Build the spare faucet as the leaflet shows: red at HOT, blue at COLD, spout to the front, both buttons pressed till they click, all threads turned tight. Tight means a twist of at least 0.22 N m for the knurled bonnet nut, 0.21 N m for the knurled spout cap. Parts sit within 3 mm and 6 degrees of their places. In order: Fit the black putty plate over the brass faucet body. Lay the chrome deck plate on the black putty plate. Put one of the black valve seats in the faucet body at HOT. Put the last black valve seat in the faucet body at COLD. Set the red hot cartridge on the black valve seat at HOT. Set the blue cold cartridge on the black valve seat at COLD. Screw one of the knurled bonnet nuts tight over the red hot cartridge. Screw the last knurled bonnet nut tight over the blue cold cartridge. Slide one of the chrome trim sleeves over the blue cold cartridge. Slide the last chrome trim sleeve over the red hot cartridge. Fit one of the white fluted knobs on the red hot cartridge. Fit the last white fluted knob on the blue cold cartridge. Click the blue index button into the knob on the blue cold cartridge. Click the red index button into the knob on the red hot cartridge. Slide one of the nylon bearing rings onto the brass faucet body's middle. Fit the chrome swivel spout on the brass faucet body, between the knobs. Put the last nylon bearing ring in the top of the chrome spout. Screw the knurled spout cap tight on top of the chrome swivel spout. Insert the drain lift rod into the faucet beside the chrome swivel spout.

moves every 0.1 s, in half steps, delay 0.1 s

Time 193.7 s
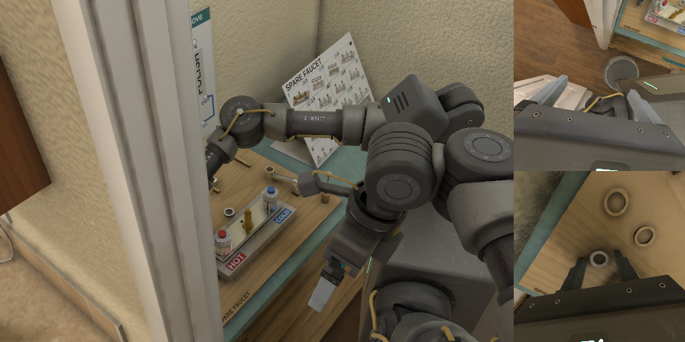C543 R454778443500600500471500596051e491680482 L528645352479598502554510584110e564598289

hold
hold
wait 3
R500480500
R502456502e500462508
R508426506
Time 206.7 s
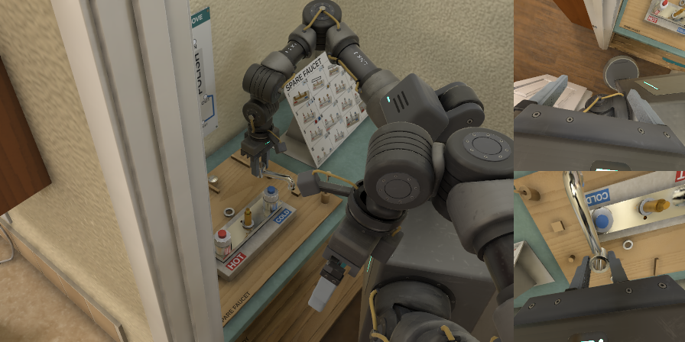C543 R500743505499600500437499422032e538652548 L528645352479598502554510584110e564597289

R473486395500498500500e420478428
R475496403e427488432
R478504417498498500500e439498439
R485516441e456506456
R492522464e469512470
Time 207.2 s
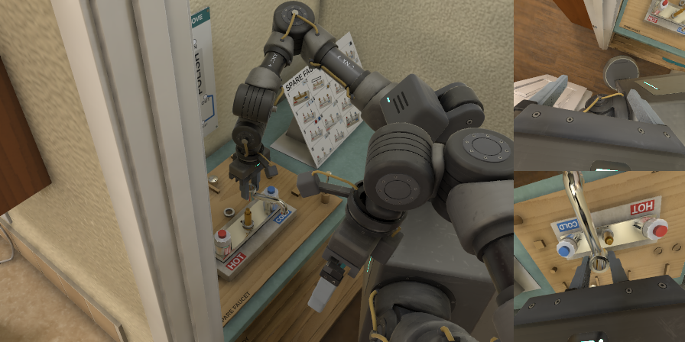C543 R494741481499600500438499421032e519647531 L528646352479598502554510584110e564598289

R497516484e483512483
hold
R500500500
hold
hold
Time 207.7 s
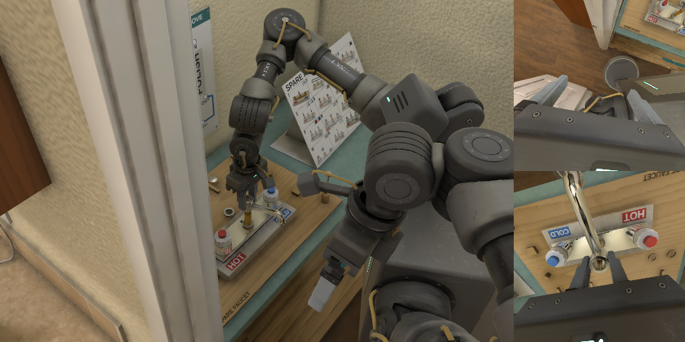C543 R493744476499600499439499421032e515649527 L528645352479598502554510584110e564598289

R500500500
R500506500
R502510500500500498500
R502512500
R500512500
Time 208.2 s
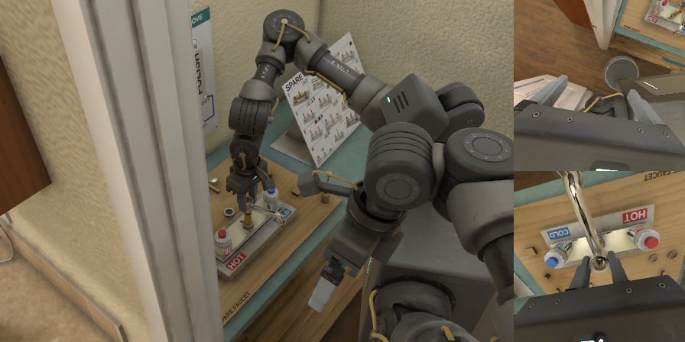C543 R493745476500600499439499421032e515650527 L528645352479598502554510584110e564598289

R500512498
R500510498
R502508500
R500506500
R500506500
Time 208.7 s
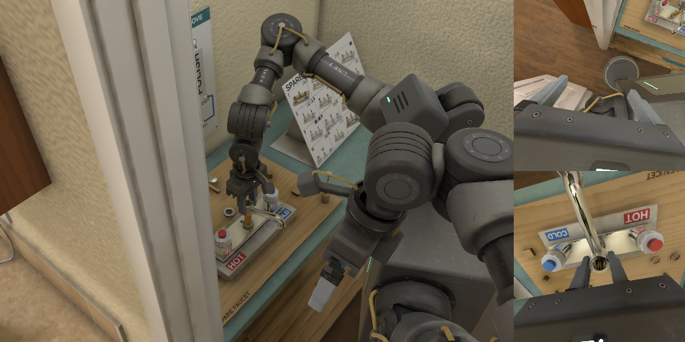C543 R493748476500600500439500421032e514652527 L528646352479598502554510584110e564598289

R500506500
R500506500
R500506500
R500508500
R500512498
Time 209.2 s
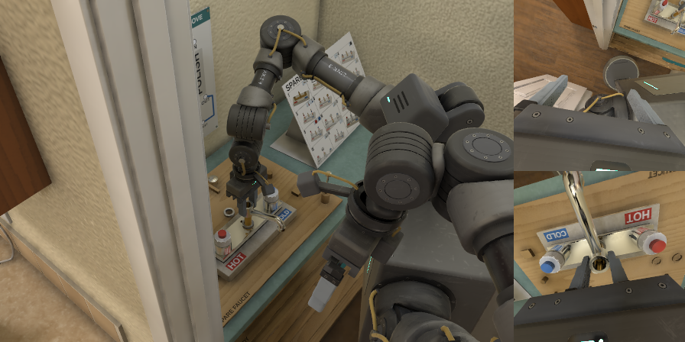C543 R493750476500600500439500421032e513653527 L528645352479598502554510584110e564598289

R500512500
R500512500
R500512500
R502512498
R500512500
